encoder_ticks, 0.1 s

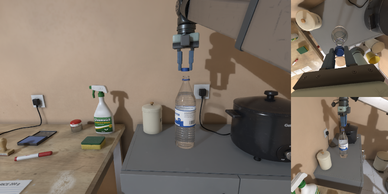R joints -57 112 225 245 0 -112 -156, 539 752 349, -1 0 -100, 54 -84 0, 30. Camera 43 394 375, 61 76 -23, 77 -63 -4
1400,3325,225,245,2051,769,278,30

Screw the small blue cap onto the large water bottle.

1405,3316,226,246,2047,783,273,0
